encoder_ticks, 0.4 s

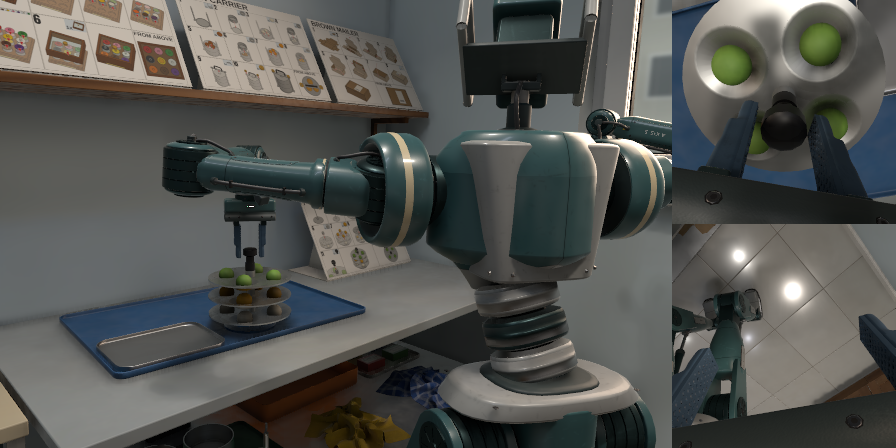R joints 44 103 -21 129 -67 102 -145, 270 -382 271, 0 0 -100, 0 -100 0, 110. L joints 105 72 -103 100 -85 91 -153, 439 393 176, 0 0 -100, 1 100 0, 40. Torso joints 394. Base. Camera -722 510 419, 95 -26 -15, -26 -97 2
2551,3221,1814,3519,1287,3212,394,110,3248,2862,880,3185,1084,3082,312,40,394,0,0,2048

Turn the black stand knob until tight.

2551,3221,1814,3519,1287,3212,394,110,3270,2857,857,3182,1092,3084,875,40,394,0,0,2048
